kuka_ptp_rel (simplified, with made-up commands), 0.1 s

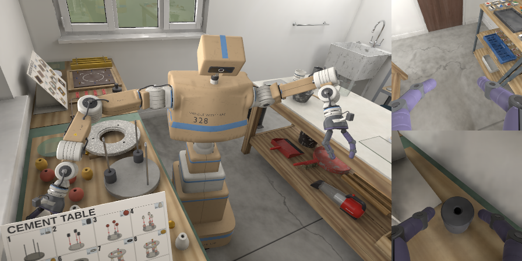R joints 108 71 -126 70 -27 -14 -151, 540 -698 839, 66 -39 -65, -51 -86 0, 64, tips 0 -41 146, 0 40 147. L joints 153 57 -116 110 -71 -1 -129, 511 374 1105, 77 -1 -64, -1 -100 0, 60, tips 0 38 146, 0 -38 146. Torso joints 380. Base. Camera 1039 -310 1634, -79 19 -59, 17 98 8

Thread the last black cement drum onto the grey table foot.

R: PTP_REL {A1 -0.36, A2 -0.22, A3 -0.01, A4 -0.31, A5 0.29, A6 0.13, A7 0.12}
R: GRIP(63.9)
L: GRIP(60.2)
